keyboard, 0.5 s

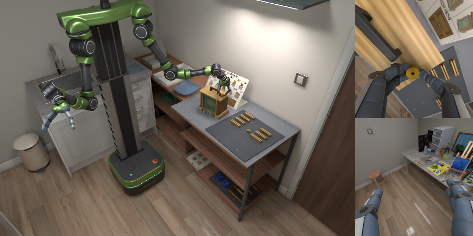R -652 832 984, 3 50 -86, -100 0 -3, 126, tips 0 -75 146, 12 74 147, -12 74 147. L 326 1122 1678, 0 100 0, 100 0 3, 16, tips 0 17 145, 12 -16 146, -12 -16 146. Base. Camera 1331, -2 63 78, 100 4 0

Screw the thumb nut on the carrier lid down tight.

L> a1 w1 q41 z10 thumb 0 19 6 index 0 -14 4 middle 0 -16 5
